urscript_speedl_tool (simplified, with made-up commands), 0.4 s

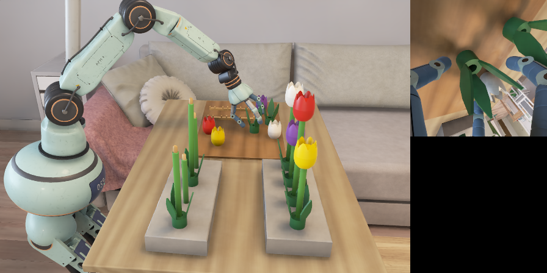R 180 600 1352, 51 86 -10, 84 -52 -17, 86, tips 0 -51 146, 44 26 146, -45 26 146. Base. Camera 665, -1 45 89, 100 1 0

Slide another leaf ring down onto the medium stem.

speedl(in_tool([0.000, -0.008, 0.020, 0.00, 0.00, 0.00]), a=5)
rq_move(122)
set_thumb([0.000, 0.018, 0.000])
set_index([-0.016, -0.009, 0.000])
set_middle([0.015, -0.010, 0.000])
set_base([0.000, 0.000, 0.000])
